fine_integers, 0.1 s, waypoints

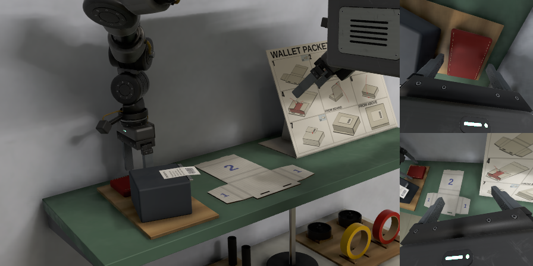R 422 -73 214, 66 24 -71, 34 -94 0, 110. L 584 325 47, 0 0 -100, 100 -2 0, 99. Camera -484 818 505, 81 -51 -30, -55 -84 -5
42231,-7257,21363,-27442,-4849,-11371,11000,58426,32485,4654,22410,21986,3,9895

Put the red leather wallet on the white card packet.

42231,-7232,21397,-27458,-4902,-11372,11000,58419,32476,4379,22406,21989,-1,9895
